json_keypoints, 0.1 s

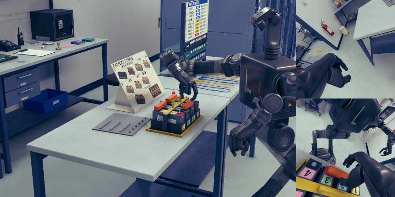R 308 -227 153, -2 1 -100, -60 80 2, 40, tips 15 19 125, 24 74 125, 6 75 125, -10 41 66, -22 39 59. L 366 371 128, 0 0 -100, -99 17 0, 6, tips 16 -32 124, 16 -62 126, 6 -43 74, -10 -40 66, -22 -39 59. Base. Camera 1124 1567 792, -30 -90 -31, -95 32 0
{"right": {"points": [310.2, -227.9, 273.3, 325.8, -250.8, 152.8, 289.7, -202.6, 154.0], "thumb": [14.6, 19.0, 124.6], "index": [23.5, 74.1, 125.1], "middle": [5.9, 74.6, 125.5], "ring": [-9.7, 40.6, 66.0], "little": [-21.8, 39.2, 59.1]}, "left": {"points": [365.9, 371.1, 248.4, 352.8, 372.9, 128.5, 378.4, 368.6, 128.4], "thumb": [15.5, -31.9, 124.0], "index": [15.9, -62.5, 125.7], "middle": [6.2, -43.3, 73.9], "ring": [-9.8, -40.4, 65.6], "little": [-21.6, -39.3, 59.5]}, "base": [0.0, 0.0, 0.000]}

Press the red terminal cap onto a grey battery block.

{"right": {"points": [312.8, -253.9, 303.5, 323.0, -279.6, 182.9, 298.6, -224.1, 184.2], "thumb": [14.6, 18.4, 124.2], "index": [23.2, 74.4, 125.1], "middle": [5.6, 75.1, 125.4], "ring": [-9.7, 40.6, 65.8], "little": [-21.7, 39.1, 59.3]}, "left": {"points": [366.2, 371.4, 248.2, 352.9, 373.3, 128.2, 378.8, 368.9, 128.2], "thumb": [15.4, -31.7, 124.0], "index": [15.8, -62.4, 125.7], "middle": [6.1, -43.3, 74.0], "little": [-21.1, -39.4, 58.8]}, "base": [0.0, 0.1, 0.000]}
